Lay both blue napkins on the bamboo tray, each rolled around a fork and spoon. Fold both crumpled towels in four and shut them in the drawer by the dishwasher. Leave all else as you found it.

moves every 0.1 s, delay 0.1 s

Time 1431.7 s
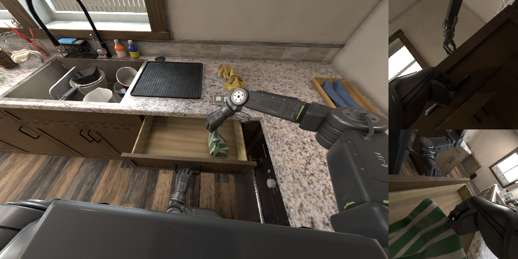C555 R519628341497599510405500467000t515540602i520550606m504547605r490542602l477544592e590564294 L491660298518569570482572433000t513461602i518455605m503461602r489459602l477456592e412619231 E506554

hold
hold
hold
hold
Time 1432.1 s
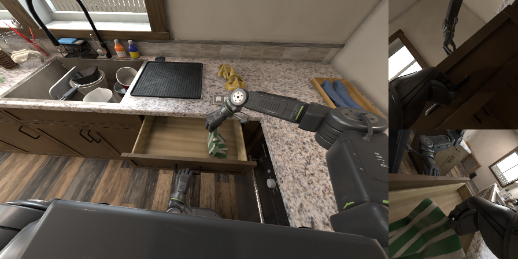C555 R519629342496599511405500468000t515540602i520550606m504547605r490542602l477544592e590565294 L491660298518569570482572433000t513461602i518455605m503461602r489459602l477456592e412619231 E506554

hold
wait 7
R497501499500501500500
R493504499500502500500
R487509500500503500500
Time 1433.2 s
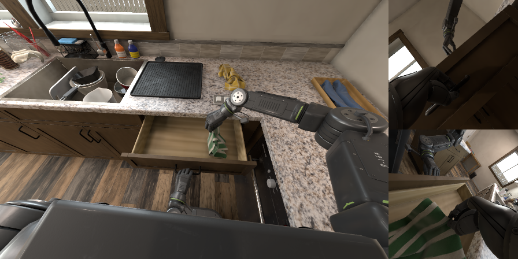C555 R519629342496599511405500469000t515540602i520550606m504547605r490542602l477544592e590565294 L491660298518569570482572433000t513461602i518455605m503461602r489459602l477456592e411619231 E506554

R483512500500504499500
R481515500500505499500
R480515500500505499500
R480515500501506499500
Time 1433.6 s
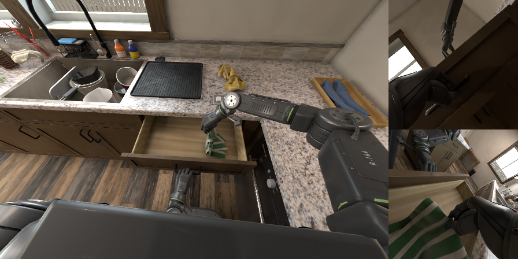C555 R513633342498599510404501473000t515540602i520550606m504547605r490542602l477544592e586567296 L491660298518569570482572433000t513461602i518455605m503461602r489459602l477456592e412619231 E506554

R481515500501505499500 Lt505471482l503503499
R481515500500505499500
R481516500500505499500
R481516500500505499500
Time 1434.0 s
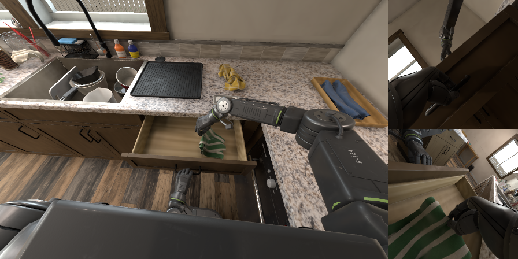C555 R507639343500599510402502479000t515540602i520550606m504547605r490542602l477544592e581570298 L491660298518569570482572433000t514461603i518455605m503461602r489459602l478456592e412619231 E506554

R481516500500505499500e481506505
R482516500500505499500
R482516499500505499500 Ll501502499
R482516499500505499500
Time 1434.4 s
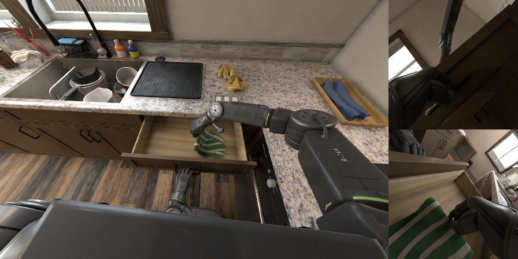C555 R500645344502600510401503485000t515540602i520550606m504547605r490542602l477544592e574572300 L491659298518569570482572433000t514461603i518455605m503461602r489459602l478456592e412619231 E506554

R482517498500505500500
R483515498500504500500
R486514498500504500500
R489510498500503499500
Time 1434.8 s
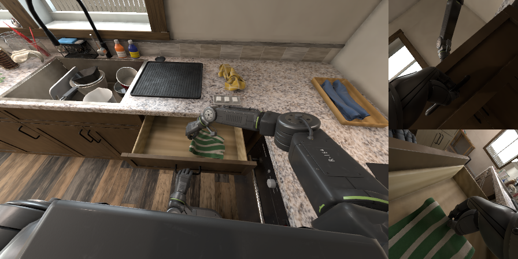C555 R494651344503600509401504490000t515540602i520550606m504547605r490542602l477544592e568575300 L491659298518569570482572433000t514461603i518455605m503461602r489459602l477455592e412619231 E506554

R492507498
R496504498
hold
hold
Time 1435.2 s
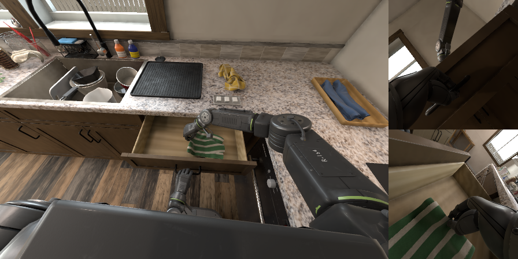C555 R492653344504600508400505492000t515540602i520550606m504547605r490542602l477544592e564577300 L491659298518569570482572433000t514461603i518455605m503461602r489459602l477455592e412619231 E506554

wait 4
R502498499
hold
hold
R501499498
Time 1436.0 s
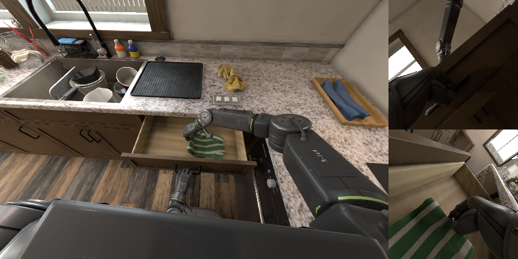C555 R492653344504600509400505492000t515540602i520550606m504547605r490542602l477544592e564577300 L491659298518569570482572433000t514461603i518455605m503461602r489459602l477455592e412619231 E506554

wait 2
R498501498500501500500 Lt505471481i498518490m501502499
R496503498500502500500
R493507498499503499500 Li498518491m500503498
R491510498499503497500
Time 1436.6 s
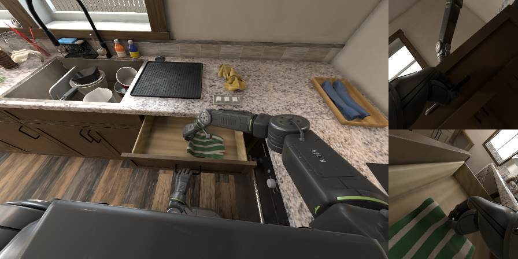C555 R491654344504600508400505493000t515540602i520550606m504547605r490542602l477544592e563578300 L491660298518569570482572433000t514461603i517455605m504461603r489459602l477455592e412619231 E506554

R490513498499503496500
R489514498500503495500
R490515499500503495500e475504501
R491514499500503494500
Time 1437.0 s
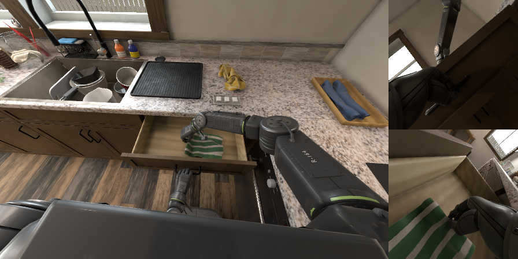C555 R488659344509599507401509497000t515540602i520550606m504547605r490542602l477544592e558580301 L491660298518569570482572433000t514461602i518455605m503461602r489459602l477455592e412619231 E506554

R492513499499503494500
R493512499500502494500
R495509498500501494500e481509496
R497507498500501495500
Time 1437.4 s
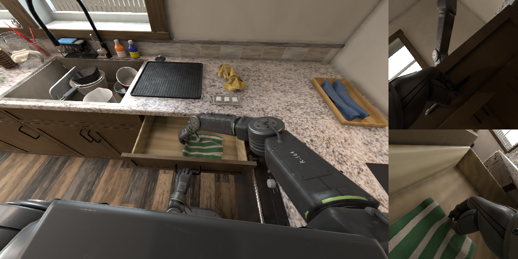C555 R485664344516599505401516499000t515540602i520550606m504547605r490542602l477544592e550581300 L492660298518569570482572433000t514461602i518455605m503461602r489459602l477455592e412619231 E506554

hold
hold
R500499499
hold
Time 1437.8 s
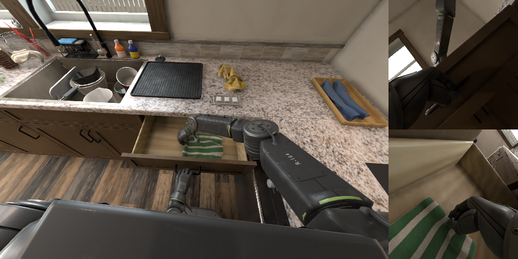C555 R484666344520598505402520500000t515540602i520550606m504547605r490542602l477544592e546583300 L492660298518569570482572433000t514461602i518455605m503461602r489459602l477455592e412619231 E506554

hold
hold
R501499498501500502500t502523486i497480491m500491496 Lm501502499l500503499
R502498498501500505500t500511494i497488495m500496498r499503500l499503500
R501499498500500508500t499494501i499498499m500503500r500507500l500505500
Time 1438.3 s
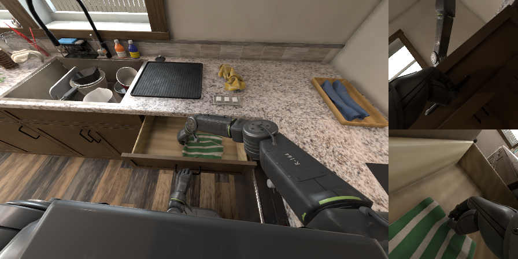C555 R484666344519598505402520500000t514540602i519550606m504547605r490542602l477544592e546583299 L492660298518569570482572433000t514461602i518455605m503461602r489459602l477455592e412619231 E506554

R500498498500499509500t499489503i501499500m500503501l498508500
R499499498500499509500t499483503i500505500m500508501r500507499l499509500
R497498498501500508500t499488502i500503500m500504501r500504500l500505500
R494498498501500506500t500491500i500507499m500507500r500508500l501507500
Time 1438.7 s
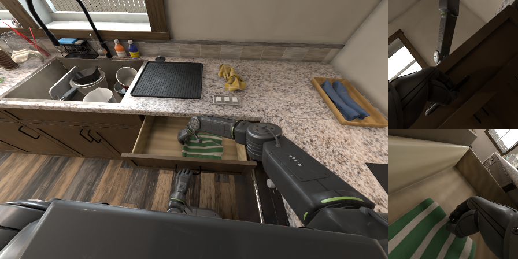C555 R484666344511599505401511499008t513530604i517550606m503550605r490549602l476551592e550585298 L491660298518569570482572433000t514461602i518455605m504461602r489459602l476456592e412619231 E506554

R490498498500500504500t500499500i500501500m500501500r500503500l501502500 Lm500503498l502503499
R482497499t500496500i500506500m500505500r500507500l500507500
R476493499t500499500i500502500m500502500r500503500l500503500e477505496
R476483498t500495500i500505500m500505500r500506500l500506500e484502498
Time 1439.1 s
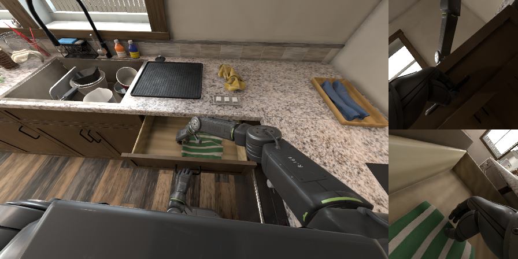C555 R480666344505600505400505499021t512522605i518555605m503555605r490555602l477557592e548587297 L491660298518569570482572433000t514461602i518455605m503461602r489459602l477456592e412619231 E506554

R482472497t500499500i500501500m500501500r500501500l500501500e498495502
R490464497501501501500t500496500i500504500m500504500r500504500l500504500
R497462496501501502500t500498500i500502500m500502500r500501500l500501499
R502462496502502504500t500497500i500503500m500503500r500503500l500503499
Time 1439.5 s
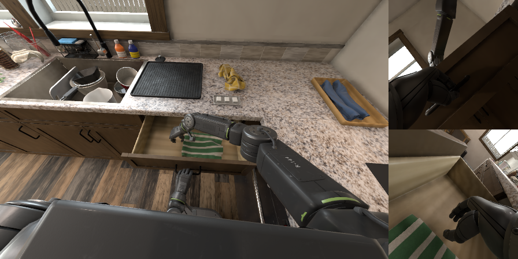C555 R473659344505600505400505499028t512519605i518559605m503559605r490560602l477562592e546586298 L492660298518569570482572433000t514461602i518455605m503461602r489459602l477456592e412619231 E506554

R504463495502502506500
R505463494503503508500r500502500l500502500
R506463494503504509500t500498500i500501500m500501500
R506463493503505509500i500501500m500501500r500501500l500501500e530486502
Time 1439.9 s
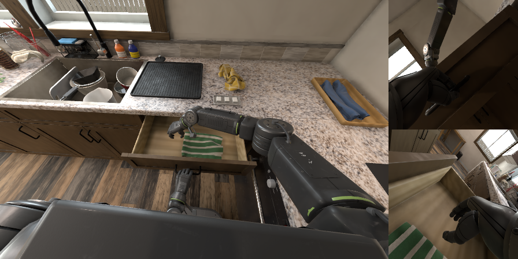C555 R474646343499600508400499502033t512517605i518562605m503562606r490563602l477564591e555581300 L492660298519569570482572433000t514461602i518455605m503461602r489459602l477456592e412619231 E506554

R508464493502505508500i500501500m500502500r500501500e528484502
R509466493502505507500i500501500m500501500
R512467493501505506500i500501500m500501500r500501500l500501500
R514468493501506505500
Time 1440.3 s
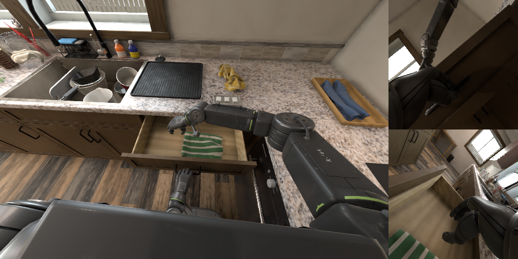C555 R475635341491599512401490508036t512515605i518563605m503564606r490564602l476565591e566576301 L491660298519569570482572433000t514461602i518455605m503461602r489459602l477456592e412619231 E506554

R518469492501507504500t501499500i500501500m500501500r500501500l500501500
R521470492501508504500 Lt504471481i498519490m501502499l502503499
R524471492500509504500i500501500r500501500l500501500
R524474492500508504500t500499500
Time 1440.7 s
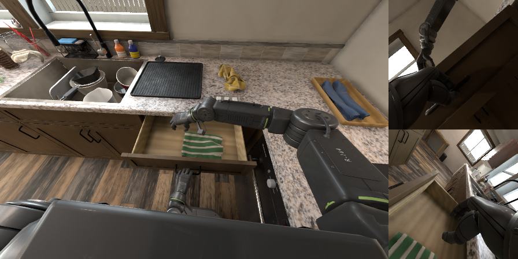C555 R481624340486598514402484515037t513515605i518564605m503564606r490565602l476566591e575571300 L491660298519569570482572433000t514461602i518455605m504461602r489459602l477456592e412619231 E506554

R523477493500507503500
R519483494500506502500 Lm500503498l502503498
R514487495500505502500
R508492496
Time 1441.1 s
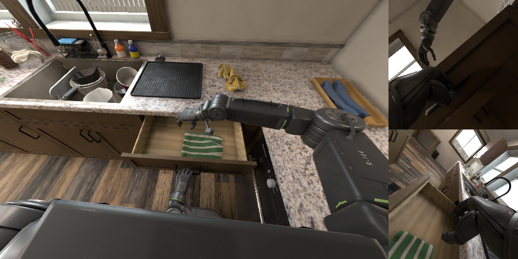C555 R488617338484597516405481524038t513514605i518565605m503565606r490565602l476567591e584568296 L491660298518569570482572433000t514461602i518455605m504461602r489459602l477456592e412619231 E506554

hold
Ll502502499
hold
hold
R505496497499502500500 L501496499
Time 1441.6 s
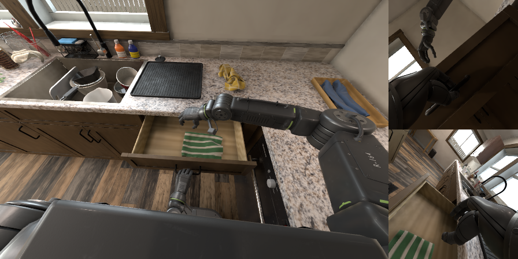C555 R490615337483597516406479527038t513514605i518565605m503565606r490565602l476567591e587567295 L491660298519569570482572433000t514461602i518455605m504461602r489459602l478455592e412619231 E506554

R510492496499504500500e508493497 L502496504
R518487494499507500500 L502496512
R523484493499509501500 L503496519i498517491l501501500
R527483494499511501500 L502496525t504471482i498515492l499499500
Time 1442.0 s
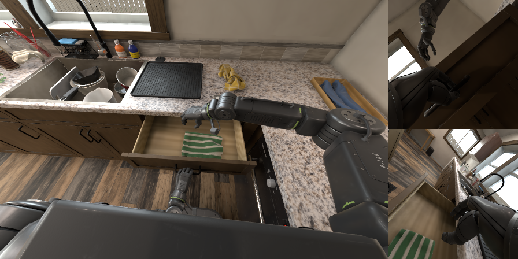C555 R493612337484597516407480531038t513514605i518565605m503565606r490565602l476567591e589566295 L492660300519569570482572433000t513462603i518457604m504462602r489459602l479457591e412619232 E506554

R528483495498511502500 L502496528
R528483495499511501500 L502496528
R528482495499512502500 L502496528
R528483494499512502500 L502496528
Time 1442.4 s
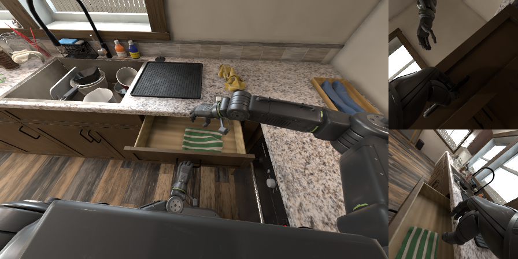C555 R502607335484597516412479543038t513514605i518565605m503565606r490565602l476567591e597564289 L492660309519569570482572433000t513462603i518457604m504462602r489459602l477456591e414620236 E506554

R529483495499512502500 L502496528
R529484495499512502500 L502496529
R529485496500512502500 L502496529e506502519
R529485495500513502500 L502496530
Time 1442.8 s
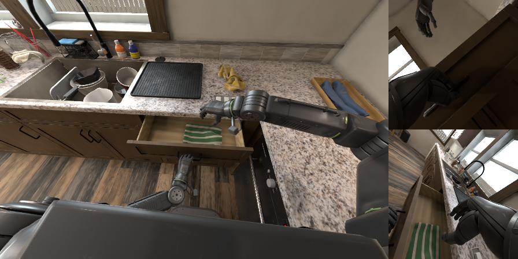C555 R512601334484597518420477556038t513514605i518565605m503565606r490565602l476567591e605562283 L493660318519569570482572433000t513462603i518457604m504462602r489459602l477456591e416621241 E506554

R529486496500513502500 L502496530
R529486496500513502500 L502496531
R529487497501513502500 L502496531
R530487497501513502500 L502496532
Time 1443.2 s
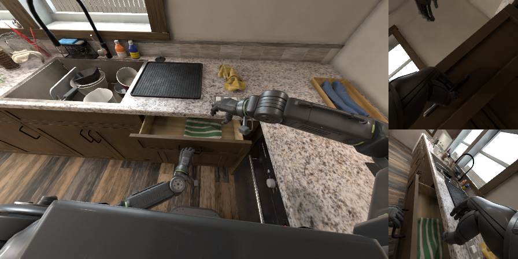C555 R522597333485597520430475567038t513514605i518565605m503565606r490565602l476567591e611561275 L494660328519569570482572433000t513462603i518457604m504462602r489459602l477456591e418622247 E506554

R530487498501513502500e517492476 L502496532
R531488498501514503500e515491476 L502496532
R531488499501514503500 L502496533
R531489500502514503500 L502496533
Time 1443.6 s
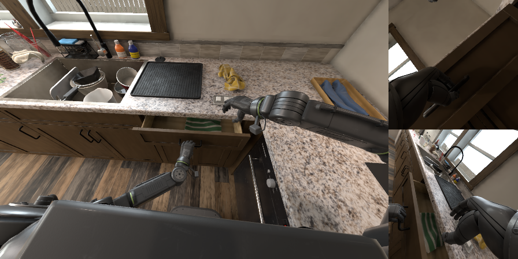C555 R532592333485596524442472577038t513514605i518565605m503565606r490565602l476567591e616559267 L494660338519569570482572433000t513462603i518457604m504462602r489459602l477456591e421622252 E506554

R530489501502514503500 L502496534
R529490501502513503500 L502496532
R526491501502512502500 L501496529
R520493500502509502500 L501496523
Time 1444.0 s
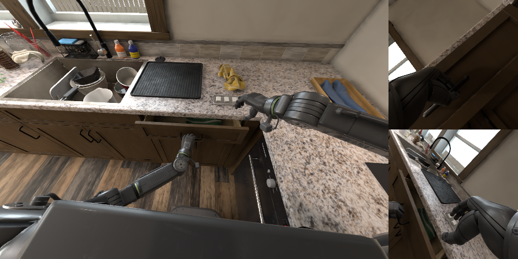C555 R542589334486595528456468584038t513514605i518565605m503565606r490565602l476567591e620557259 L495660348519569570482572433000t513462603i518457604m504462602r489459602l477456591e425622259 E506554

R514495500502507501500 L501495517
R509497499 L500496510
hold
R501499499500501500500
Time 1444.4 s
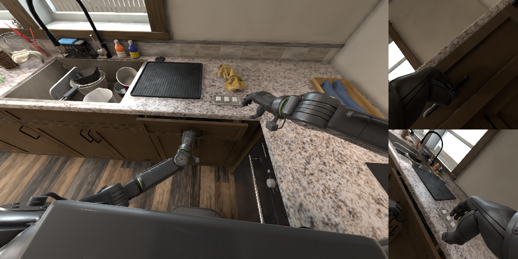C555 R547587334487594531463466587038t513514605i518565605m503565606r490565602l476567591e622556255 L495660353519569570482572433000t513462603i518457604m504462602r489459602l477456591e427622263 E506554

hold
hold
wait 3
R498500499
hold
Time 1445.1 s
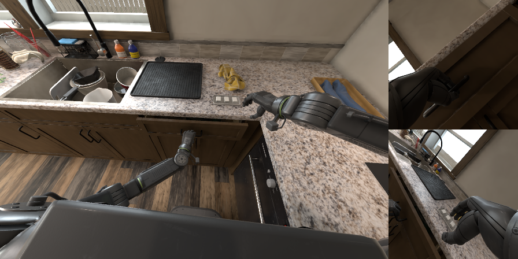C555 R547587334487594531464466587038t513514605i518565605m503565606r490565602l476567591e622556255 L495660353519569570482572433000t513462603i518457604m504462602r489459602l477456591e427622263 E506554

hold
hold
hold
L500496503
L500496504499499501500t505471482
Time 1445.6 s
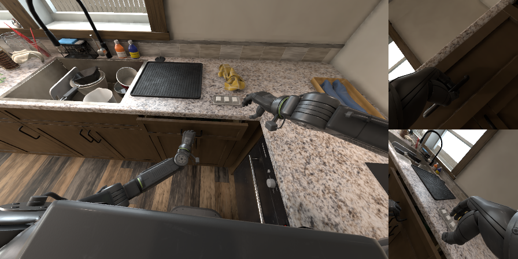C555 R547588334487594531464466587038t513514605i518565605m503565606r490565602l476567591e622556255 L495660353519569570482572433000t513462603i518457604m504462602r489459602l477456591e427622263 E506554

L500496506
L500496507
L499495508
L499495508
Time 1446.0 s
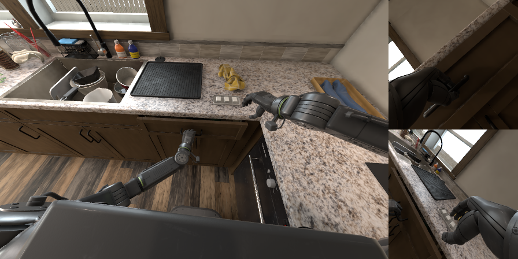C555 R547588334487594531464466587038t513514605i518565605m503565606r490565602l476567591e622556255 L495660355518570570482572433000t513462603i518457604m504462602r489459602l477456591e428622264 E506554

L499495508
L500496508
L500495508
L499495508
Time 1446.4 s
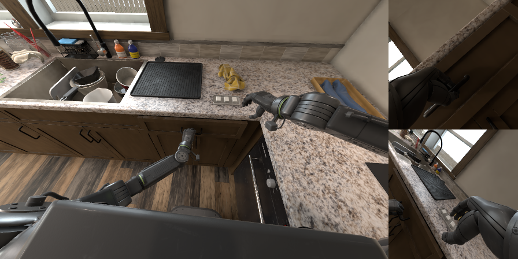C555 R547588334487594531464466587038t513514605i518565605m503565606r490565602l476567591e622556255 L495660357518570570482572433000t513462603i518457604m504462602r489459602l477456591e428621265 E506554

L499495508
L499495508
L499495508e501496509
L499495508
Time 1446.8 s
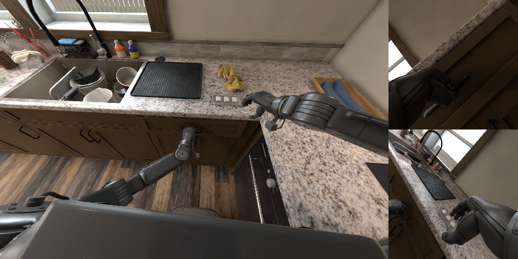C555 R547588334487594531464466587038t513514605i518565605m503565606r490565602l476567591e622556255 L495660359518570570482572433000t513462603i518457604m504462602r489459602l477456591e429621266 E506554

L499495508
L499495508
L499495508
L499495508
